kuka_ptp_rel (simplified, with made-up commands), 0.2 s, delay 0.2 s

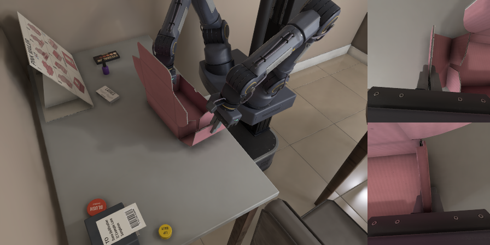R joints -35 37 -6 94 -19 57 37, 454 -11 21, 8 0 -100, 6 -100 0, 9. L joints -1 4 -13 104 -9 56 -6, 430 314 93, 25 -14 -96, 7 -98 16, 2. Torso joints 312. Base. Camera 832 794 800, -34 -58 -74, -86 50 1

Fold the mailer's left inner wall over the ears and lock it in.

R: GRIP(0.0)
L: PTP_REL {A1 -6.04, A2 1.67, A3 4.37, A4 -0.47, A5 -9.43, A6 4.60, A7 12.18}
L: GRIP(0.0)
